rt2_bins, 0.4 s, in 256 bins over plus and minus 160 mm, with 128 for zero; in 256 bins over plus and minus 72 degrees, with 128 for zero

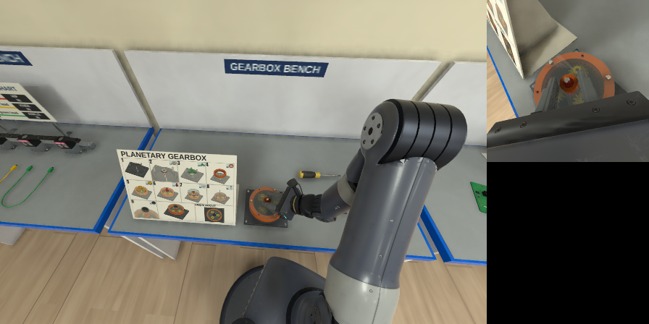R 334 265 82, 2 79 -61, 100 -3 1, 34. Base. Camera 6 191 751, 53 30 -80, 49 -87 0

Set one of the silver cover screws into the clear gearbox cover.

0 129 127 143 127 128 128 199 128 128 128
